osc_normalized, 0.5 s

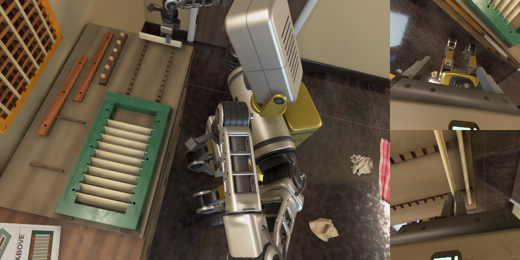R 237 -532 93, -1 -5 -100, -39 -92 6, 7. L 216 103 285, 0 0 -100, 0 -100 0, 110. Base. Camera 403 340 950, -20 -42 -89, -97 20 12

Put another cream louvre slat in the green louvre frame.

[0.276, 0.637, 0.115, 0.298, -0.147, -0.006, 1.00, 0.000, 0.000, 0.000, 0.000, 0.000, 0.000, -1.00, 0.000, 0.000, 0.000]
